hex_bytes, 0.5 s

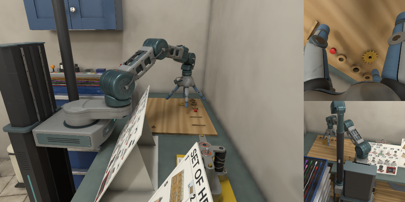R 214 414 1106, 1 100 0, 9 0 100, 158, tips 0 -87 161, 116 0 145, 0 90 160, -116 0 145. Base. Camera 1292, 0 36 93, 100 0 0

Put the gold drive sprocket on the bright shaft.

7FF80F80E7FC81E81D18480087D7EF83F8007C58007648077ED8007F9800800800
